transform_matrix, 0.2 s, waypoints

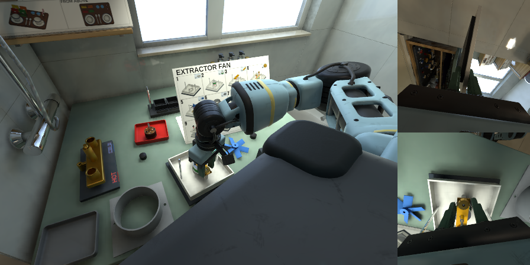R 346 -288 69, 0 0 -100, -17 99 0, 36. L 210 388 23, 87 -50 0, 0 1 100, 16. Base. Head -39 43. Camera 92 -52 557, 57 -46 -69, -63 -78 0
right matrix: -0.986 -0.168 -0.005 0.346 -0.168 0.986 0.003 -0.288 0.004 0.004 -1.000 0.069; gripper: 0.036
left matrix: 0.495 0.004 0.869 0.210 0.869 0.006 -0.495 0.388 -0.007 1.000 -0.001 0.023; gripper: 0.016
base: 0.000 0.000 0.000
head: -0.678 0.757

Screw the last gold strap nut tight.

right matrix: -0.506 -0.862 -0.005 0.345 -0.862 0.506 0.000 -0.288 0.003 0.004 -1.000 0.070
left matrix: 0.503 0.002 0.865 0.211 0.864 0.007 -0.503 0.387 -0.007 1.000 0.002 0.024; gripper: 0.000
